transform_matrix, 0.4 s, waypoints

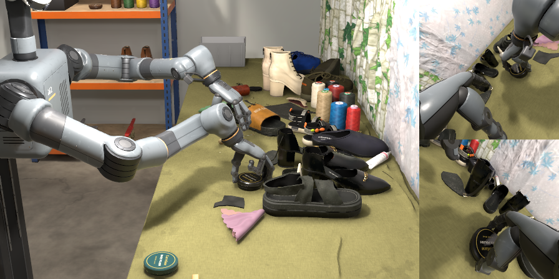R 667 35 768, -4 -3 -100, 98 20 -4, 72, tips 17 3 124, 28 92 125, 6 91 125, -14 43 56. L 596 204 876, -1 0 -100, -94 34 1, 96, tips 17 13 122, 29 -106 123, 6 -107 125, -13 -40 66. Camera 657 -1593 1538, -6 93 -37, 100 6 -2
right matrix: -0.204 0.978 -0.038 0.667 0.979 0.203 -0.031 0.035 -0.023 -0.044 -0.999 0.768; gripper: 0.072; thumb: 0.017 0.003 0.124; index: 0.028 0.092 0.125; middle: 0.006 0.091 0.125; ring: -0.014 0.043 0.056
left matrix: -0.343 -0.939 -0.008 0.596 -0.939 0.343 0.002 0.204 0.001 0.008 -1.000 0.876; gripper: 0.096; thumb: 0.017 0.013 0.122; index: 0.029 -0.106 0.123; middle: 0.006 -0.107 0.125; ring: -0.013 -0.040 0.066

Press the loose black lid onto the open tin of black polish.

right matrix: -0.191 0.981 -0.040 0.667 0.981 0.190 -0.027 0.035 -0.019 -0.045 -0.999 0.768; gripper: 0.057; thumb: 0.018 0.022 0.124; index: 0.029 0.083 0.125; middle: 0.006 0.082 0.124; ring: -0.013 0.042 0.057
left matrix: -0.346 -0.938 -0.008 0.595 -0.938 0.346 -0.001 0.204 0.004 0.007 -1.000 0.877; ring: -0.013 -0.040 0.067
